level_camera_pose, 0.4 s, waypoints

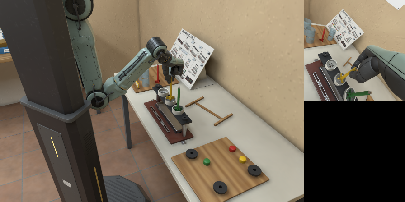R 87 640 1093, 3 100 4, 66 -5 75, 0, tips 20 42 148, 22 67 151, 8 54 76, -13 52 67. Base. Camera 898, -1 58 82, 100 2 0
R522660523503600504566495575000t500500500i500500500m500500500r500500500 B500500500

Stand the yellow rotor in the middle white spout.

R522663523t502513496i502487495
